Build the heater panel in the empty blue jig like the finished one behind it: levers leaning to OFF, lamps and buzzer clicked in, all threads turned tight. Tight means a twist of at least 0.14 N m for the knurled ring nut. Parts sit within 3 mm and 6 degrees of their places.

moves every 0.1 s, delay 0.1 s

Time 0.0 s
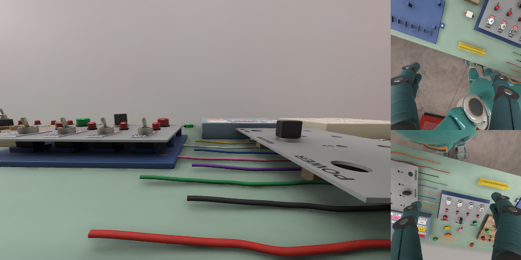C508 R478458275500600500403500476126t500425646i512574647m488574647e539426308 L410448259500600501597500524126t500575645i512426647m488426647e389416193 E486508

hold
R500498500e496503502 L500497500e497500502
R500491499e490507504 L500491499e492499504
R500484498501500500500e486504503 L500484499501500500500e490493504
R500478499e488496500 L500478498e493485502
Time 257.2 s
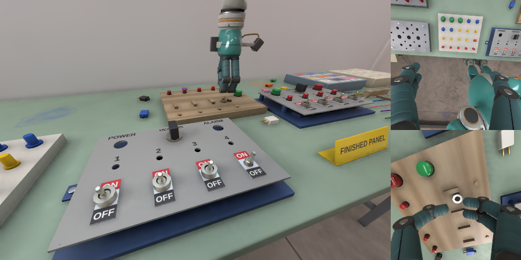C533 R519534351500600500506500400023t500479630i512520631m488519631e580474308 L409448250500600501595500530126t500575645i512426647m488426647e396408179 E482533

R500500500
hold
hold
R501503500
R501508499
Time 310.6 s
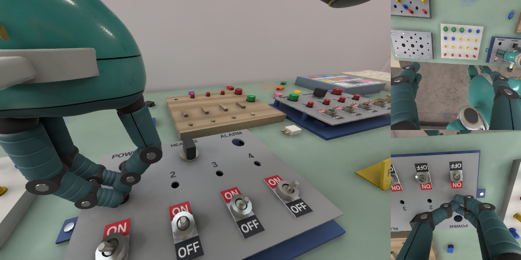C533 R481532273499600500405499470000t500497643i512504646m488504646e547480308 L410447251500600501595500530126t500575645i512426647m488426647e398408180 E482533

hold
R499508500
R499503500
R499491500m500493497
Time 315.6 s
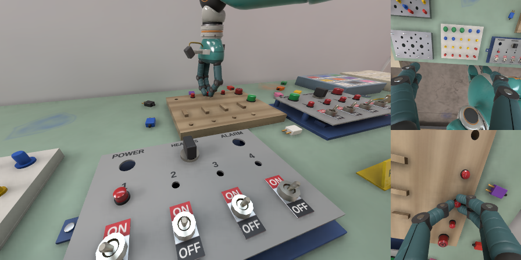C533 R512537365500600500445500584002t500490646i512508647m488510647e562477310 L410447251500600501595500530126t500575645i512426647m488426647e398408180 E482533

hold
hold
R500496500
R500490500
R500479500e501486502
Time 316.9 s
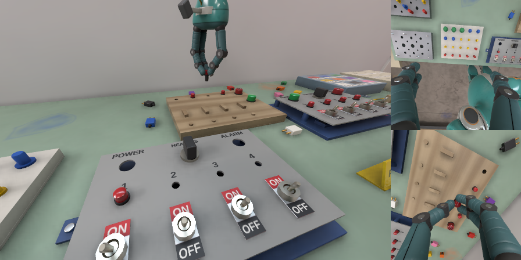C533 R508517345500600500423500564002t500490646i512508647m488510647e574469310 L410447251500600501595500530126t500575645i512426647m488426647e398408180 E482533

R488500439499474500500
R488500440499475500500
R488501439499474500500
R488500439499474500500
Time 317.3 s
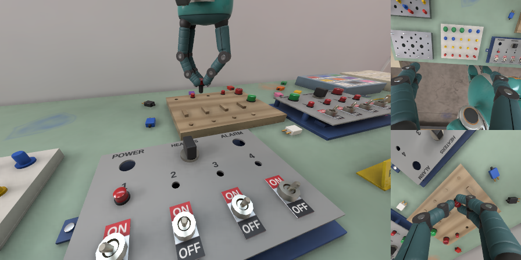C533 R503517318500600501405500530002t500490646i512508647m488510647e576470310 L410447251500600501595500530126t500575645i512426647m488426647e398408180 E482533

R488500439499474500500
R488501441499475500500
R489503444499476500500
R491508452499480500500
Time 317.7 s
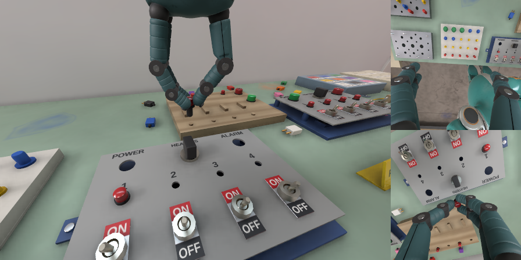C533 R499517295500600500400500496002t500490646i512508647m488510647e570471310 L410447251500600501595500530126t500575645i512426647m488426647e398408180 E482533

R493514464499485500500
R496519478499491500500
R498521489500495500500
R499517496
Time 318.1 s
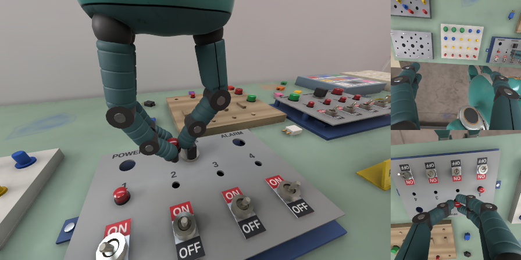C533 R496524278500600500404500471002t500490646i512508647m488510647e562477310 L410447251500600501595500530126t500575645i512426647m488426647e398408180 E482533

R500512499
R500506500
hold
hold
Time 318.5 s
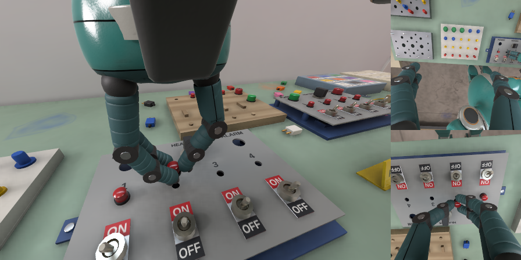C533 R496528277500600500404500470002t500490646i512508647m488510647e562479310 L410447251500600501595500530126t500575645i512426647m488426647e398408180 E482533

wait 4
R500499501
hold
R500500500
hold
R500502500
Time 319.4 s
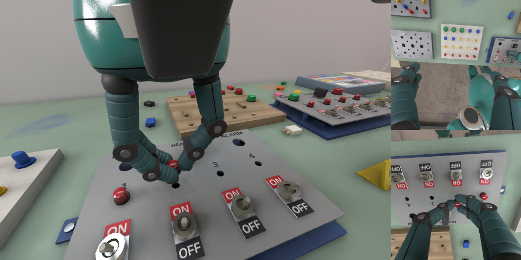C533 R496528277500600500404500471002t500490646i512508647m488510647e562479310 L410447251500600501595500530126t500575645i512426647m488426647e398408180 E482533

R500504500499500501500
R501505499499500502500
R501505499
R500506500
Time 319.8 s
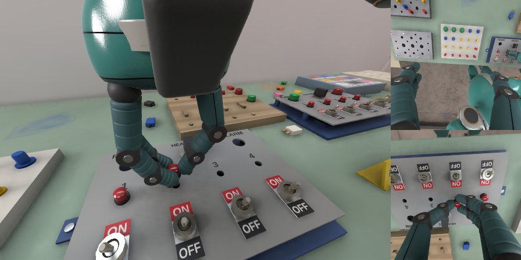C533 R496529277498600499404498471002t500490646i512508647m488510647e563480310 L410447251500600501595500530126t500575645i512426647m488426647e398408180 E482533

R500506500
R500505500
R500505500
R500505500
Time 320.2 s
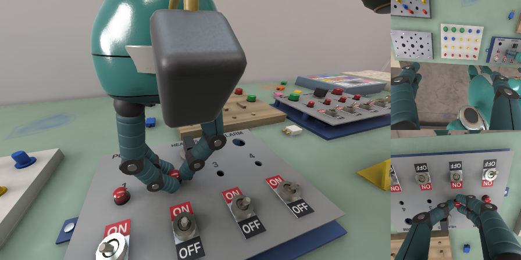C533 R496532277498600499404498471002t500490646i512508647m488510647e564482309 L410447251500600501595500530126t500575645i512426647m488426647e398408180 E482533

R500504500
hold
R500501500
hold
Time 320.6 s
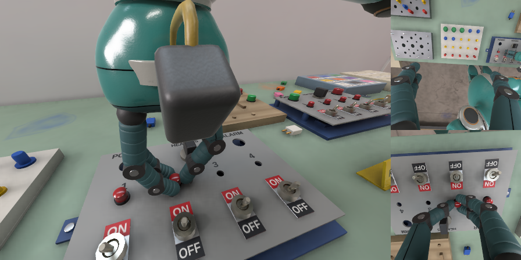C533 R496533277498600499404498471002t500490646i512508647m488510647e564482309 L410447251500600501595500530126t500575645i512426647m488426647e398408180 E482533

hold
Rt500504498i500498499m500496498
Rt500501500i500499500m500499500
Rt500499500i500501500m500501500
Rt500498500i500502500m500502500
Rt500497500i500504500m500503500
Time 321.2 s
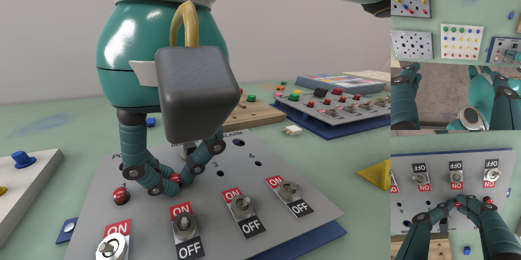C533 R496533277498600499404498471005t500488646i512509647m488511647e564482309 L410447251500600501595500530126t500575645i512426647m488426647e398408180 E482533

Rt500496500i500505500m500504500
Ri500506500m500505500
Rt500498499i500503499m500502499
hold
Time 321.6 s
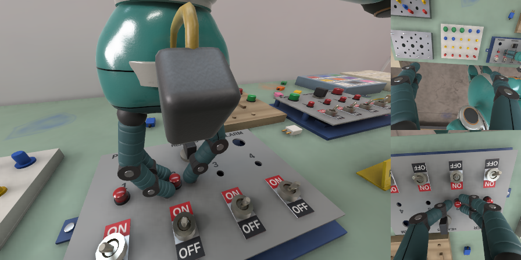C533 R496533277498600499404498471013t500485646i512514647m488515647e564482309 L410447251500600501595500530126t500575645i512426647m488426647e398408180 E482533

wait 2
R499497499500500499500
R499493499501500498500
R499492500
R500493500
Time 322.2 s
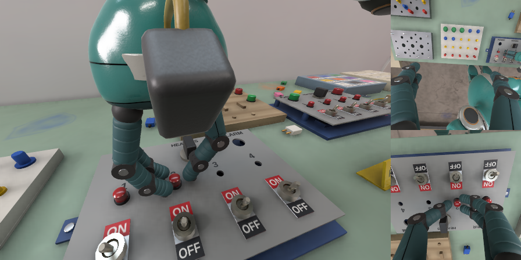C533 R496532277500600500404500471013t500484645i512514646m488515646e562481310 L410447251500600501595500530126t500575645i512426647m488426647e398408180 E482533

R500495500
hold
hold
Rt500504500i500497500m500496500
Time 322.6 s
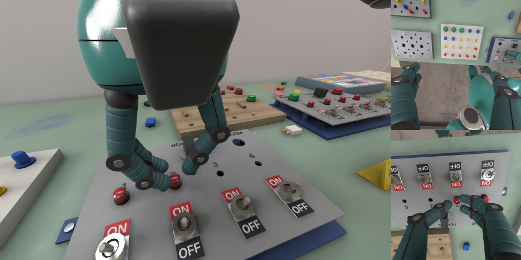C533 R496530277500600500404500471013t500484645i512514646m488515646e562480310 L410447251500600501595500530126t500575645i512426647m488426647e398408180 E482533

Ri500496500
Rt500504500m500495500
Rt500505500i500496500m500495500
Ri500496500m500495500
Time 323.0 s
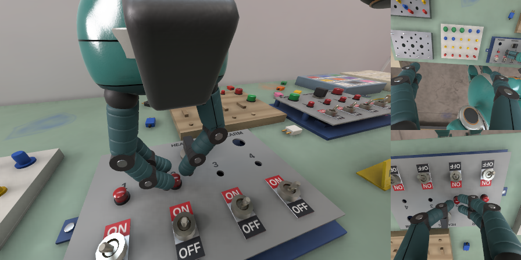C533 R496530277500600500404500471004t500489645i512510646m488510647e562480310 L410447251500600501595500530126t500575645i512426647m488426647e398408180 E482533

Rt500504500i500496500m500495500
Rt500504500i500496500m500496500
R500501500t500501500i500501500m500499500
R500503500t500503499i500498499m500497499
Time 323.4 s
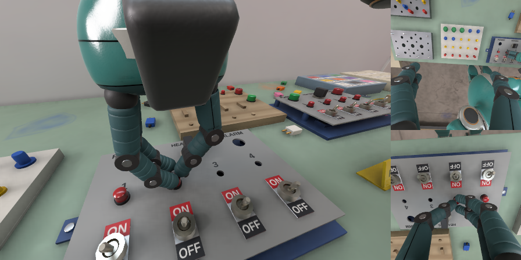C533 R496530277500600500404500471000t500494645i512507646m488505647e562480310 L410447251500600501595500530126t500575645i512426647m488426647e398408180 E482533

R500505500t500507497i500495498m500494498
R500506500t500510495i500492497m500492496
R500507500t500507496i500494498m500494497
R500509500t500507496i500495498m500494497
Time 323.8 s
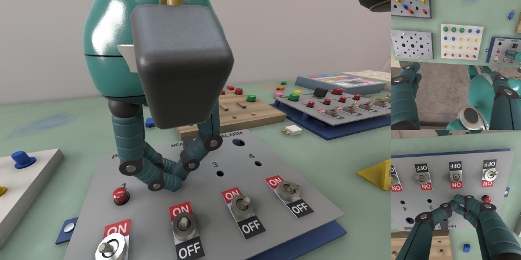C533 R496532277500600500404500471000t500496644i512504645m488503645e562481309 L410447251500600501595500530126t500575645i512426647m488426647e398408180 E482533

R500511500t500508497i500495498m500494498
R500513500t500504499i500498499m500497499
Rt500503500i500499500m500498500
hold
hold
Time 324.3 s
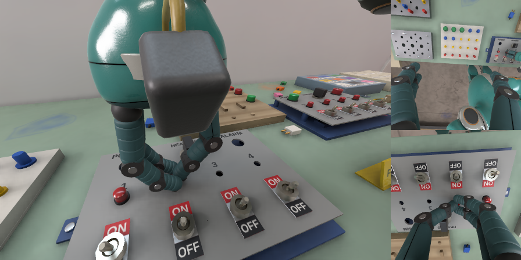C533 R496532277499600500404499470000t500495644i512503645m488502645e562482310 L410448252500600501595500530126t500575645i512426647m488426647e398408180 E482533

hold
R500507499
R500500499
R500487500
R500474502500501500500
R503468510500504500500t500504498
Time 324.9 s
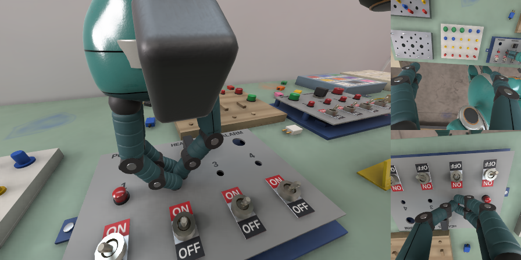C533 R496528277500600500404500471000t500496645i512504645m488504646e562478310 L410447252500600501595500530126t500575645i512426647m488426647e398408180 E482533

R507471520500508500500i500497499m500496498
R511480536499514500500t500500499i500501500m500500499e524482500
R515489549499520500500t500492501i500507501m500507500
R518496556500523500500t500487501i500511501m500512501
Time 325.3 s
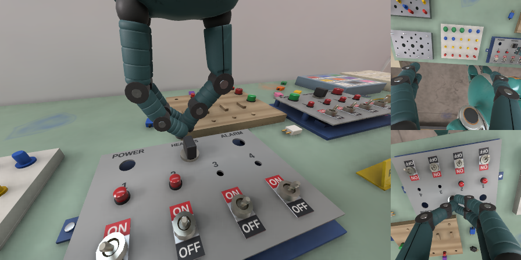C533 R499517289500600500401500487000t500495644i512505646m488504646e572471310 L410447251500600501595500530126t500575645i512426647m488426647e398408180 E482533

R520500560500524500500i500510501m500511501
R520501561500524500500
R520501562501525499500
R520501561501525499500
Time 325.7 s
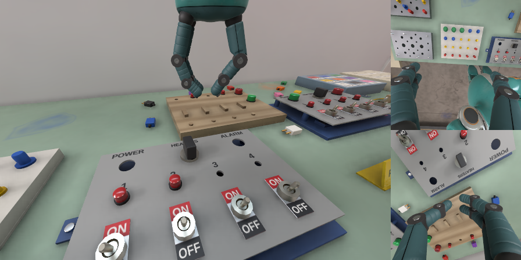C533 R508517316500600499403500524015t500483645i512516647m488515647e582469309 L410447251500600501595500530126t500575645i512426647m488426647e398408180 E482533

R519501561501524500500m500501500
R520501562501525500500
R519501560501525500500
R519501560501524499500
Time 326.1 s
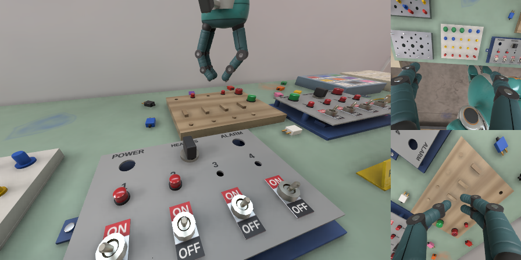C533 R517517343500600499419500558017t500483645i512516647m488516647e581469309 L410447251500600501595500530126t500575645i512426647m488426647e398408180 E482533

R517504557501522499500
R514510547501519500500
R510517534501514500500
R506522520501508500500
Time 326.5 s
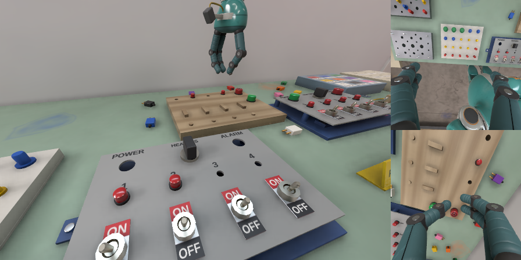C533 R523519363500600499439501579017t500483645i512516647m488516647e574469310 L410447251499600501595500530126t500575645i512426647m488426647e398408180 E482533

R502524509501503500500
R500520503
R499514500e500503500
hold
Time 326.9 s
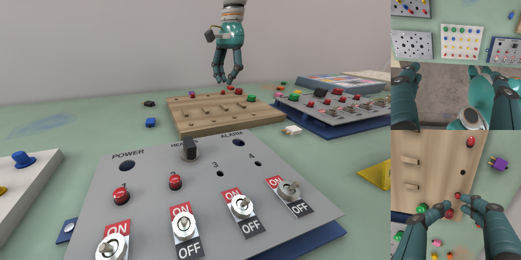C533 R525529369500600500445500584017t500483645i512516647m488516647e570473310 L410447251500600501595500530126t500575645i512426647m488426647e398408180 E482533

R499502500
hold
hold
R500504500
